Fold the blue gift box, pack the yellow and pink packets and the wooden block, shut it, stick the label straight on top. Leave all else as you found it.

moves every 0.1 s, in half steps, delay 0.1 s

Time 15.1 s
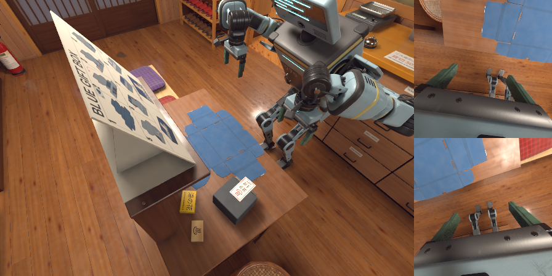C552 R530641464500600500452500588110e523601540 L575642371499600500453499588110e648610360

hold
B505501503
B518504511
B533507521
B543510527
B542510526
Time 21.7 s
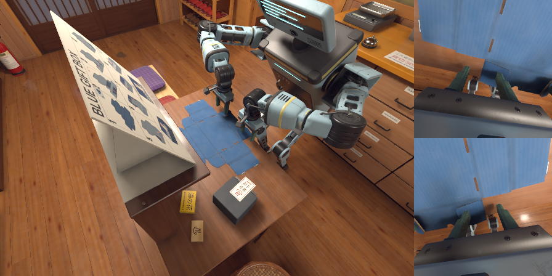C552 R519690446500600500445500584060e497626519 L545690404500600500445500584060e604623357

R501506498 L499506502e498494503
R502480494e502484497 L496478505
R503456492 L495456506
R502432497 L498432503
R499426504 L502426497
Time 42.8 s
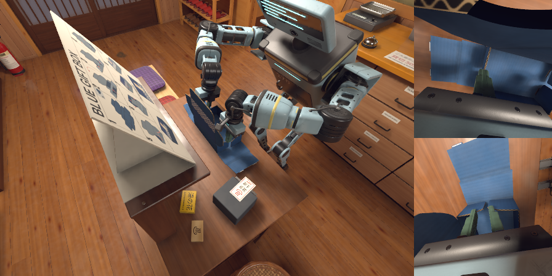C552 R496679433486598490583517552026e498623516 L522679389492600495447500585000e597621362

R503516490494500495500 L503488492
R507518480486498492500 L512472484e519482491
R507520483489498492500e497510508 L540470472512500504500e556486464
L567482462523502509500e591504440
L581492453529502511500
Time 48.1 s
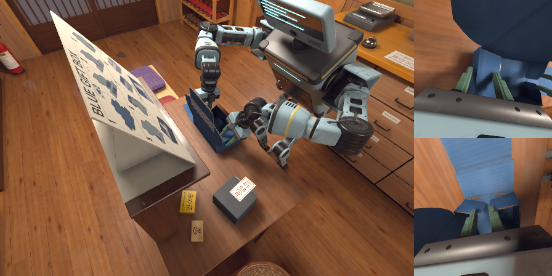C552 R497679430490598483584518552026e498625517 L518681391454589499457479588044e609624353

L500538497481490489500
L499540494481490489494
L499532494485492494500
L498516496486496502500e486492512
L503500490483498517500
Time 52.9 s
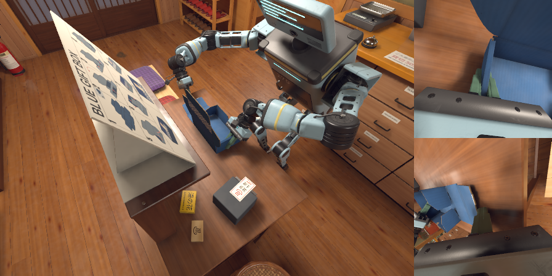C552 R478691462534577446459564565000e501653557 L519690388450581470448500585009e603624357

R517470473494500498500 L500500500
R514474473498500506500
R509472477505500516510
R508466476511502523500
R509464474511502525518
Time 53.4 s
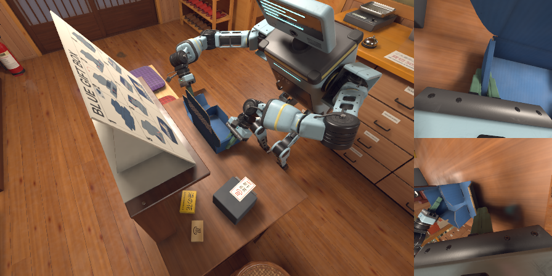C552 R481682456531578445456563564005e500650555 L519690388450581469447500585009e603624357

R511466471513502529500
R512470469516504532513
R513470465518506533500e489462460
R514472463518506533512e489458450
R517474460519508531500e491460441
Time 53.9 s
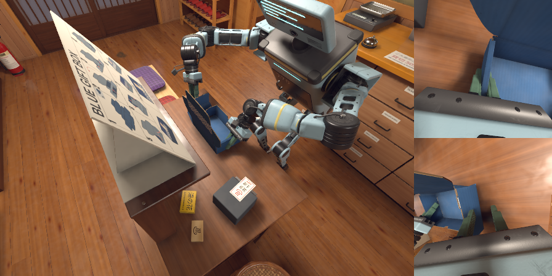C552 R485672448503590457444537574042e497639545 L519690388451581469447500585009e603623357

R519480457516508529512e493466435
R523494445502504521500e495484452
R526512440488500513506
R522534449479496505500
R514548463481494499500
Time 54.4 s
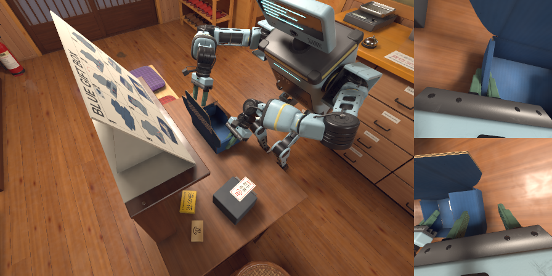C552 R490670436484590460441523577066e496636534 L519690388451581469447500585009e603624357

R508546479490496500500
R504536488501500506487
R508532489511506508500
R511530488519510511484
R509530491521512512500
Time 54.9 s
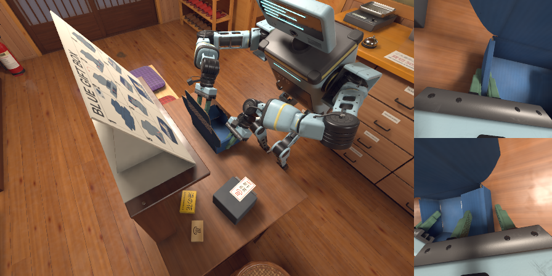C552 R494680429481588457439524576046e496641528 L519690388451581469447500585009e603624357

R504536498521510512500
R498540503521510512500
R495542504519510511495
R495530504513508512500
R496514505505506514497
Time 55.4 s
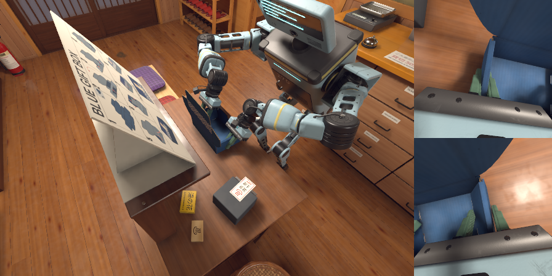C552 R494688429468591473445505583038e496641520 L519690388450581469447500585009e603624357

R494496508492502524500
R492488511484500533487
R491488513486500522500
R492492511494500508477
R493496507
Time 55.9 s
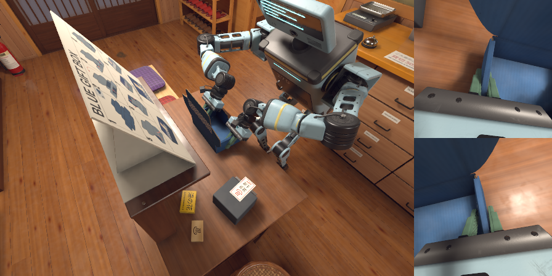C552 R493688431451581468446500584018e496642523 L519689389450581470448499585009e603624357

hold
hold
hold
hold
R493500502505510511507 L498500493484490501507
R489504505508516523500 L494500491473482503500
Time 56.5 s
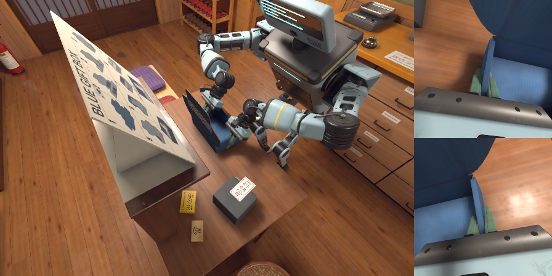C552 R492688432449580469446499584009e496642523 L519689389450581469447500585009e603624357

R491514506509516519507 L496508495477484501507e460492531
R495522504507512510507 L498522496486488499507
R496532502506510505507 L498532496491490499507
R496536502505508504507 L497536498493492500507
R496534502 L498534499492494501507
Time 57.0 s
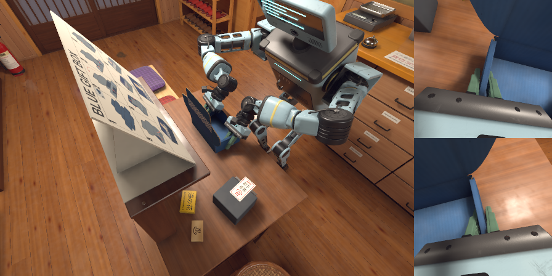C552 R491689432443578474451494587014e497642519 L518690388452578460443507582015e599623360

R497530500503506510517 L498530499490494503517
hold
hold
hold
hold
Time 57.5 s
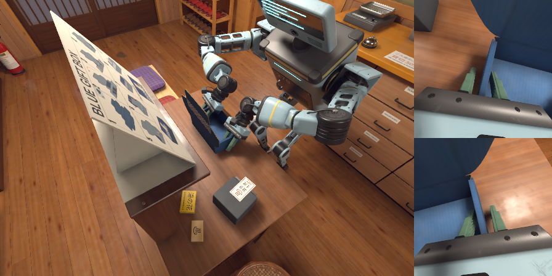C552 R491690432442578476453492588032e497642518 L518690387453578459442508581032e598623361

hold
R500522500499500504500 L499522502495496504500
R501496498497498500500 L499496504500500503500
R506466499496496495500 L500466507506504499500
R516438505501494478500 L511438513517506490500e526462492
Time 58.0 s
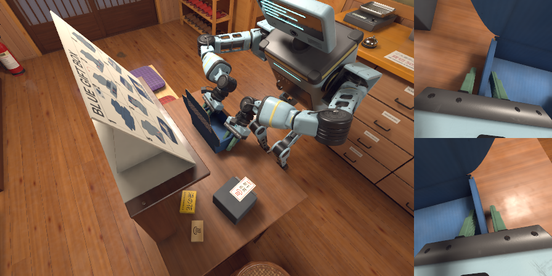C552 R491689432444579475451493587032e497642519 L519689388453580461443506582032e599623360

R531426512509492460500 L525426523529506477500
R534428515515494459500 L530428524530504470500
R523436519515496466500 L528436513524500470500
R481450533507498480500 L532448476513488482500
R434462551499500492500 L537462438502474494500e543478482
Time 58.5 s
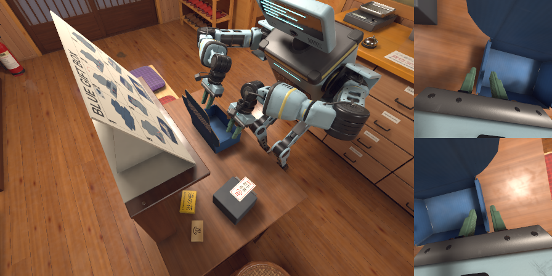C552 R497671436471594481446501584032e496632521 L525671392471594482445500584032e605614359

R409472557494502498500 L540470421496468502500
R404476557493502500500 L543476417496466502500
R402486553 L542478415496466502500
R398494545497502500500 L541478416496468502500e550492482
R394506537500502500500e501498513 L541478416496468502500e548492485
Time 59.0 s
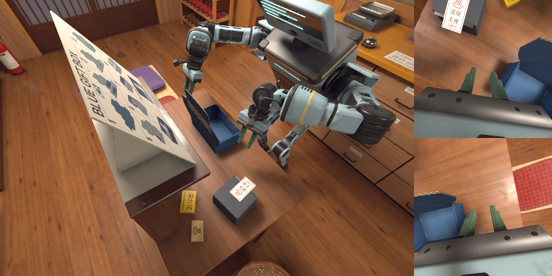C552 R472664450473594477447505585032e496631537 L536663370477593472423501564032e617611353

R392514530506504499500 L539478422496470502500e538496488
R390520522510504500500 L525486452497480500500
R399524516512504501500 L509496481
R437516509
R479504502
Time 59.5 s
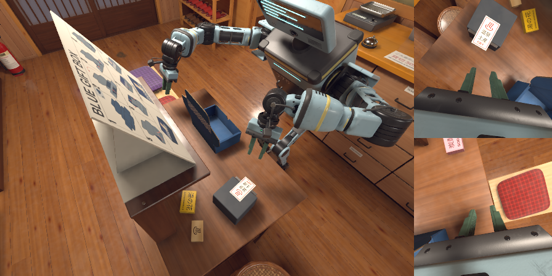C552 R443668457473595484450500587032e496632532 L543660357482592466413501550032e626610350

hold
hold
hold
B508501500
R500502500 B521502500
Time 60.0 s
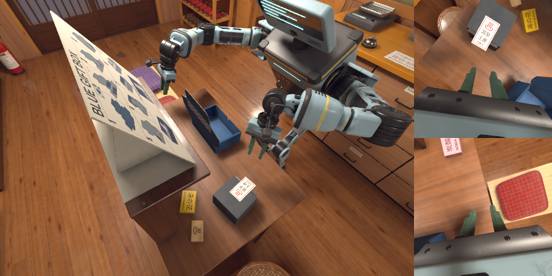C552 R443668457472595484450500587032e496632532 L543660357482592466413501550032e626610350

B536504500
B548505500
L497504498 B556506500
B558507500
B557507500
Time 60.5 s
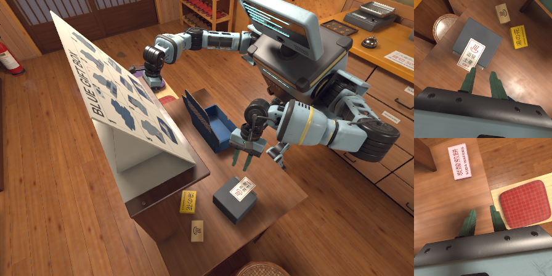C552 R425668442472595484450500587032e480632519 L525660342482592466413501550032e611610338

B551506500
B541504500
B527503500
B512501500
hold
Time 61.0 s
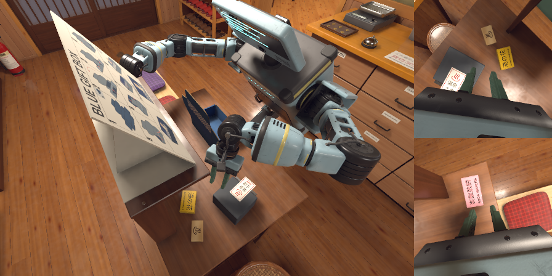C552 R408669427473595484450500587032e461632503 L507660328482593466413502550032e591610322

hold
hold
hold
hold
L500500500
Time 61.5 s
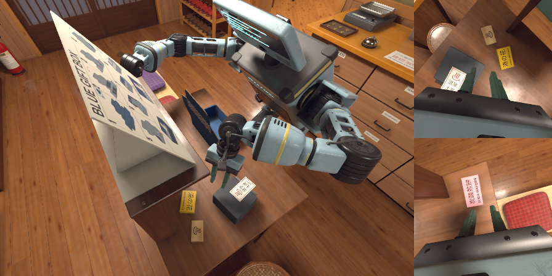C552 R408669428472595484450500587032e461632503 L508660328482592466413501550032e591610322

hold
hold
R540492517498498499500 L516498529503508500500
R580482533495496496500 L533496556506514502500e521518488
R598476542495496496500 L541492569506518502500
R598480539495496496503 L541496569507518500503
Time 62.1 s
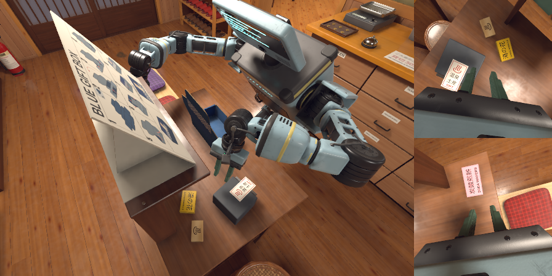C552 R419666433474595482449502586032e461632511 L513659336479593470417499555032e593612320

R597482536495496496500 L537500569506518499500
R599484537496496495500 L534504569504516498500
R600486536496496495500 L530510571502516497500
R601488531e517492547 L526514573502516497500e488488506
R602494527500498497500e514488535 L520516574502516497500
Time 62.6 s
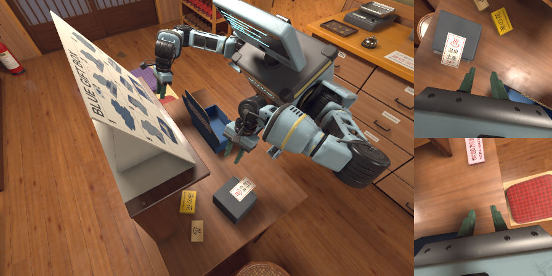C552 R445662443477595477446507584035e465632528 L522660355476594477427498568035e596612320

R605500519501498498500 L514518572500516497500
R604510506504500501500 L505520575500516497500
R602514492506500502500 L498520575500516497500
R599518473505500504500 L491522573500514500500
R594522459e479486423 L487524572500514500500
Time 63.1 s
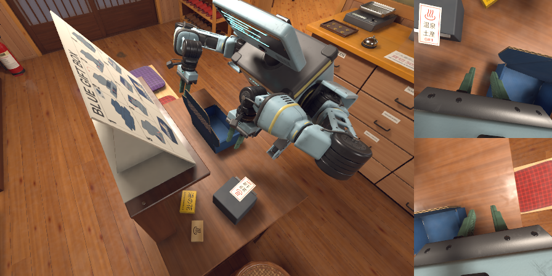C552 R473664445476595480445504584035e466630530 L524665375475595480438500578035e586609324

R589524449503502502500e480480401 L484526570499516502500
R577528445501502506500 L481530560496514505500e441496536
R544548450494502515500 L476546530492508514500e455510524
R505570459487502528497 L468560499485504524497e465522514
R470578466485504541500 L462570477473498530500e456528520
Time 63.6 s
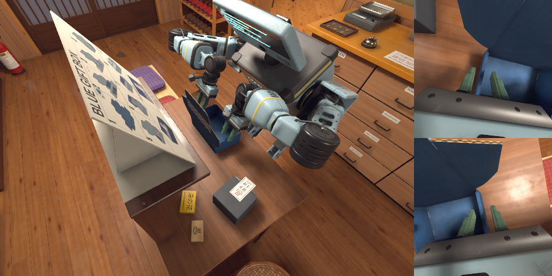C552 R491674433467592479447500585033e461627506 L518675389466591478446500584034e570609332

R456570473486506547497 L459566468465492531497e443526535
R469548485491508536500 L472546477471492523500
R485528497499508522497e501510464 L488526489482492511497
R494510501502506511500e501494478 L499510494490494503500
R497502500502502504497e500496493 L501504498497498500497
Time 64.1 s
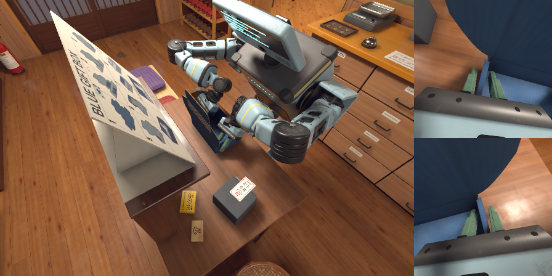C552 R484687428440576476453491588026e461635494 L511688384452576456441509580026e558615339

R500500500500500500500
R500502500500500500497 L500500500500500500497
hold
R500500500500500500497 L500500500500500500497
R500500500
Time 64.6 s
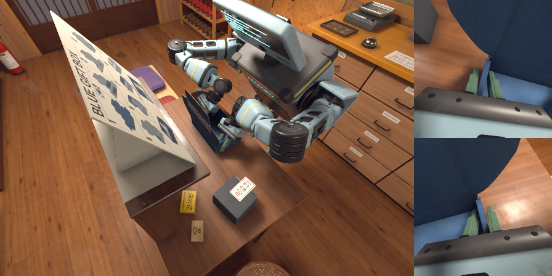C552 R484688428439576476454490588018e461635493 L512688383452576455440509580018e557615340

R501500498500500500497 L499500502500500500497
hold
R501502498 L499502502
R501510498e500498493 L499510502
R501520498e500494490 L499520502
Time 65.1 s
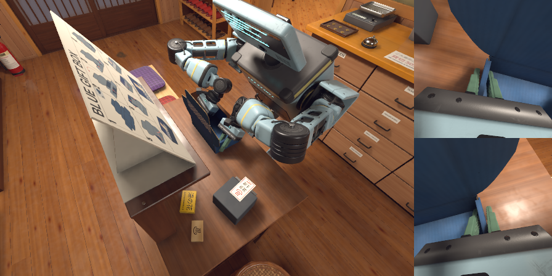C552 R484688428439576476453491588016e461635494 L512688383452576456441509580016e558615339

R501528498e501500488 L499528502
R500530497e502504487 L497530500
R500532497e502506484 L497532500
R500534497 L497534500
L497534500
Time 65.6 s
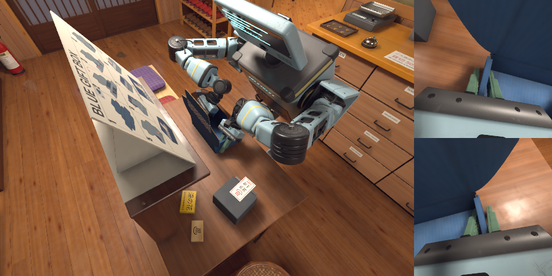C552 R484690428441577476453492588017e461633494 L512690383452577457441508580017e557617339

R498530496
hold
hold
R496514495500502507513 L494516498492498504513
R496502495 L494504498
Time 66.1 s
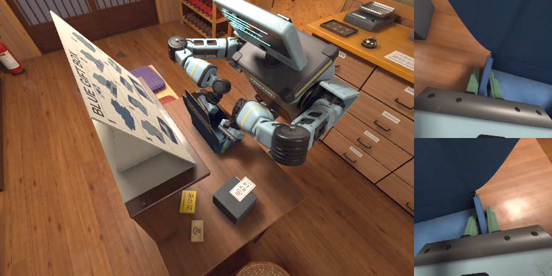C552 R484690428443578476453492588017e461633495 L512691384454579459441508581017e558618338

R496492495497502510500 L494494498
R495488496 L494488498
R500480497496498502500 L497480500499502504500
R506468499497494490500 L502470504510506500500
R526452512503492472500 L521454518523508485500
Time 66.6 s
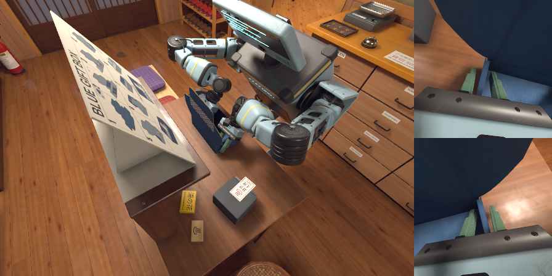C552 R485686428444579474451494587030e461630496 L512686384452579461443506582030e560615337

R545438523511492458500 L539440531533508472500e555468468
R547430527515494456500 L545430533531504468500e550460479
R536432529516498465508 L542430521524500470508
R490452545508498479500 L539444477516486482500
R441474561498496489509 L537460433509474494508
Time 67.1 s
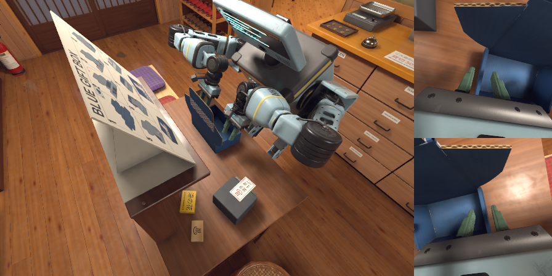C552 R492670436472594481446501584038e463622510 L523669387472594481443499582038e574607330

R413484568492494494500e526528648 L533470410506468499500
R407488566492496497508e536528635 L528470404504464501508
R401492551492498497500e538526601 L516472403504462501500e575516468
R395498532494500498508e528522567 L499476403506460499508
R391506507497502498500 L470484412507458500500
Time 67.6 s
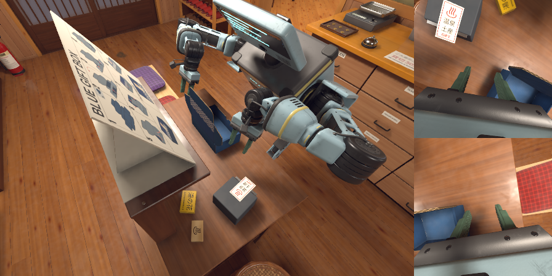C552 R469667449477594474444509582060e469628538 L528662365478595479422495562060e593610321

R391514483500504500508 L443490422508460503508
R395522461502506501500 L424502435506462502500
R399526449504506501508 L416510446503466502508
R404528442506506502500e471500424 L411520455500470500500e436504520
R408528440505506504503e474498420 L412528458497472500500e428504527
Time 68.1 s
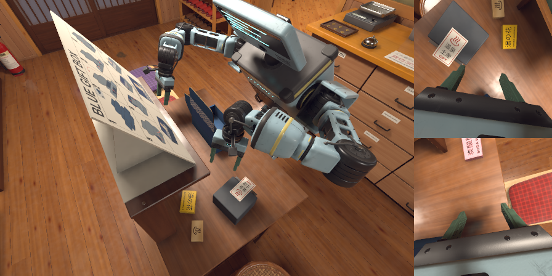C552 R441671442477594475447509584078e467632533 L511661346484596478405491531078e589613321

R409526439505506504500e476504414 L415540460492476501500
R407528437506506502500e479506403 L420552464486480502500
R408530436506504502500e486506401 L428566467482484501500
R413530436506504502500 L436572466478486499503
R421526442506504502500 L446566466481490496500
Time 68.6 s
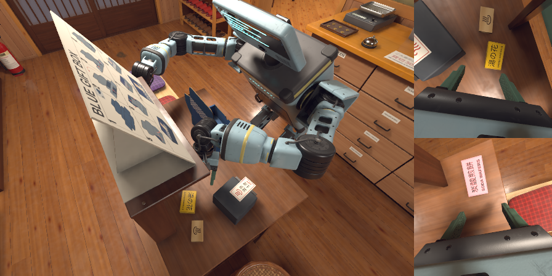C552 R416678426475595482451504587081e461632509 L490675336491593466401494511078e571617328

R430524447505504504500 L453558466486492492500
R445518457505504504500 L463542473490494493500
R472510474 L479522488
hold
hold
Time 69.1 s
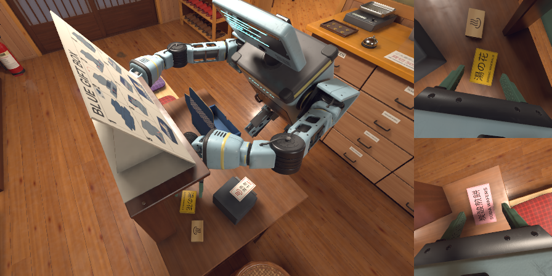C552 R401683416473595486454500589081e462635486 L481686329498590457400500505081e558625336

hold
L500502500498500499500
hold
R501500496
hold
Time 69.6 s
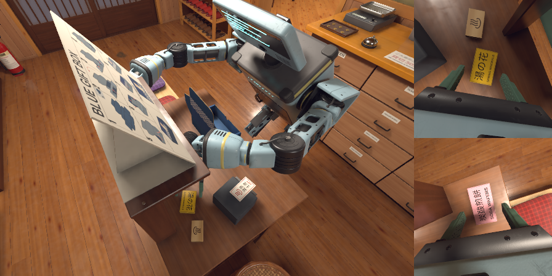C552 R402683415473595486454500589081e462635486 L481686329498590456400500506081e557625336

hold
hold
R492530497500498500500 L497516498
R483554493500498500497 L496532495500502500497
R486552492 L496534492
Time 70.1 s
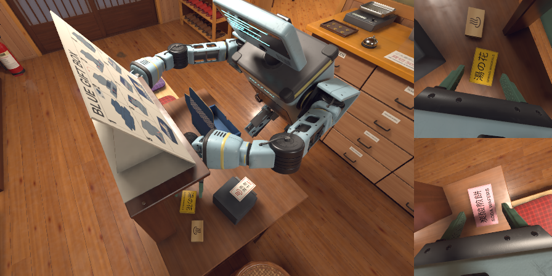C552 R400688414473595486453500588079e463638483 L481689328498590456400500506079e557627336

R492528494500500500497 L499524492500500500497
R496510499 L501512496
R500504500500500500497 L501504498500500500497
hold
R500500500500500500497 L500500500500500500497
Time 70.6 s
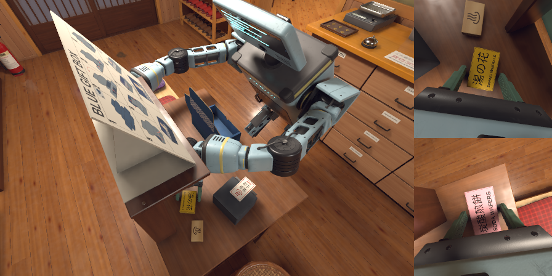C552 R399692413473595486453500588073e463640481 L481692327498590456400500506073e557629336

hold
R500500500500500500497 L500500500500500500497
hold
R500500500500500500497 L500500500500500500497
hold
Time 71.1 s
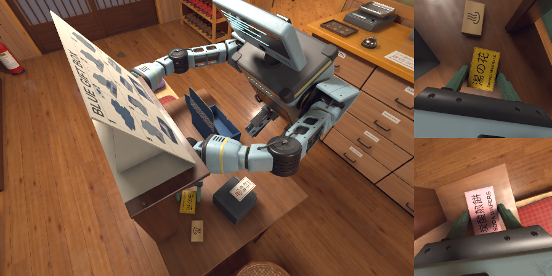C552 R399692413473595486453500588064e463640481 L481692327498590456400500506064e557629336

R500500500500500500497 L500500500500500500497
hold
R500500500500500500497 L500500500500500500497
hold
R500500500500500500497 L500500500500500500497
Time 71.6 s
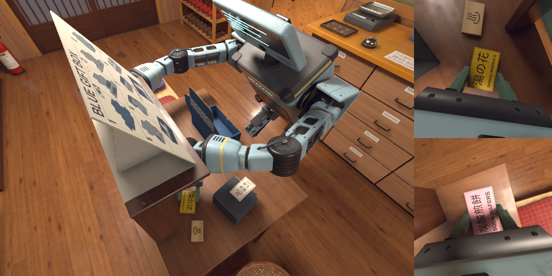C552 R399692413473595486453500588058e463640481 L481692327498590456400500506058e557629336

hold
L500500500500500500497
R500500500500500500497
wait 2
R500498500 L500496500
R503484502 L500484507
R509468504 L501470513e503478502
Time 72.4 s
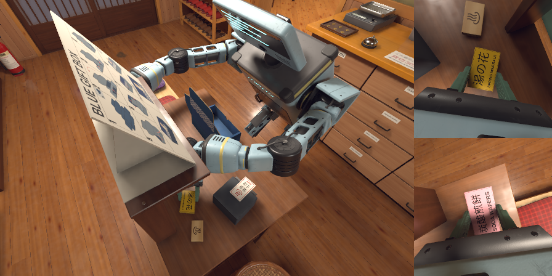C552 R399691414473595486453500588056e463639481 L481691328498590456400501506055e557628336

R512454507 L501466516e502474504
R514450508 L501470516
R509468504 L500482510
R503488502
hold
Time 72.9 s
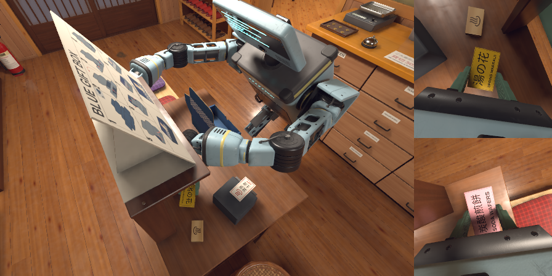C552 R402682415473595486453500588056e462635485 L481685331498590456400500506055e557624337

hold
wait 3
R499500502
hold
hold
hold
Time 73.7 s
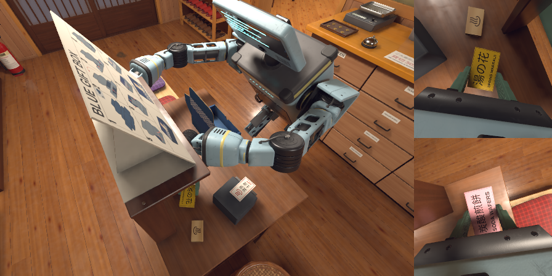C552 R402682415473595486453500588056e462635486 L481685331498590456400500506055e557624337

L527468520508510506500
L555436540515520511500
L569418545519524509500
L572424547520524502500e578462460
L577434546520524500500e579464466
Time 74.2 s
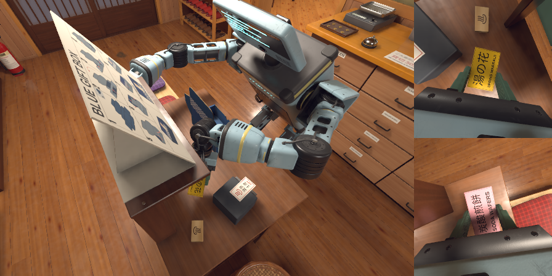C552 R402682415473595486453500588056e462635485 L494670339486594469403493522055e573616327

L587444546516522499500
L594458548510522500500
L597470553506524499500
L594484561501524498500e558490485
L589492567497524498500e542486493
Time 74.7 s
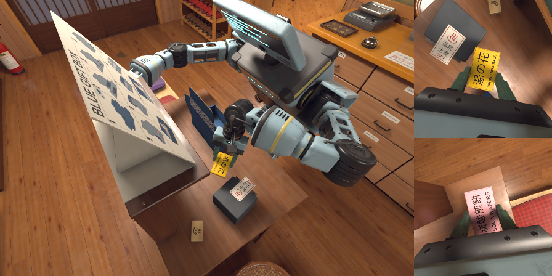C552 R402682415473595486453500588056e462635485 L516661352481596479409491540055e589613321

L579502582495526496500e516484502
L565508591492526497500e487480511
L538516601492528497500e452474525
L511518607493530500500
L481520607492532501500
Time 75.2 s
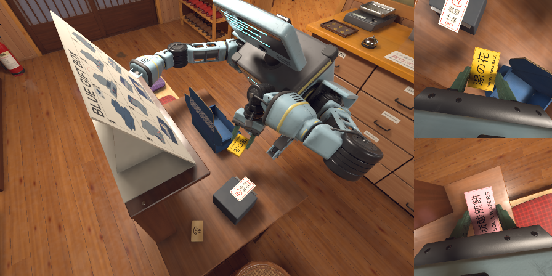C552 R402682415473595486453500588056e462635485 L531662375477595478421495561055e590608323

R505496504 L459520601492532504500
R530490520498498499500 L444518588491530506500e406486565
R558480540497498498500 L436516575491528506500
R574474554495498496500 L436530560491522506500
R582472557496498495500 L443554545493518507500
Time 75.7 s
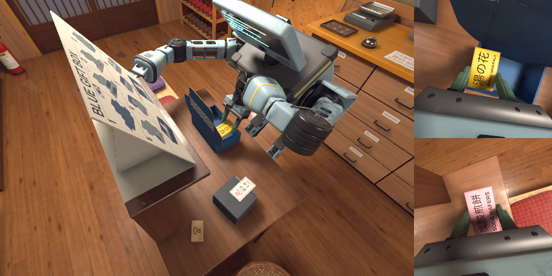C552 R410680421474595484452502588056e461634495 L518668399467592477441499581055e565604338

R586472558497498493500 L458580527494512505500
R589472557497498493500e511484587 L481600509e459550519
R591472559497498493500 L497590500e475546504
R592472557 L501560498502500501514e486532502
R592472557499498494500 L500532500e494518498
